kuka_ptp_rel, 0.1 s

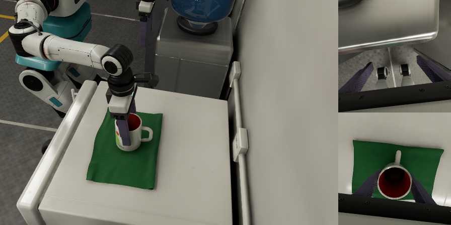R joints 109 68 -102 53 -86 92 -15, 490 -617 63, 12 0 -99, 1 -100 0, 78. L joints 116 0 -104 78 -62 82 -107, 436 -61 75, 0 0 -100, 0 -100 0, 128. Torso joints 259. Camera 616 -1170 717, -2 71 -70, 99 12 10

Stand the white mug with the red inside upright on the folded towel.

R: PTP_REL {A1 -0.30, A2 0.00, A3 -0.02, A4 -0.01, A5 0.08, A6 -0.31, A7 -0.01}
R: GRIP(68.0)
